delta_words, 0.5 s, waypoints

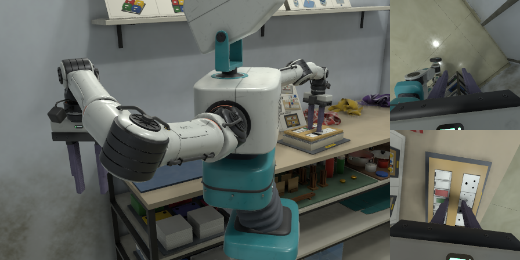R 545 564 1706, -5 100 -5, 58 -1 -82, 40. L -247 379 777, 0 100 0, -99 0 13, 44. Base. Camera 634, -1 31 95, 100 4 0

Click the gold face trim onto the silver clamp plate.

R left 2 away 4 tipaway 0 close 40 L right 0 B500500500
